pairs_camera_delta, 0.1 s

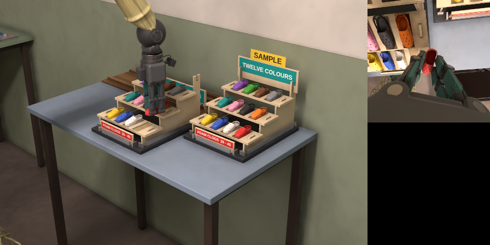R -90 -52 1636, 2 90 43, 41 38 -83, 26. Base. Camera 793, -2 -90 -43

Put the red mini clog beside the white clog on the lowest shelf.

position x=-20 y=-2 z=+11 rotation rx=-0.2 ry=-8.8 rz=-3.6 grip=-2 | base forward=+0 left=+0 turn_left=+0.0
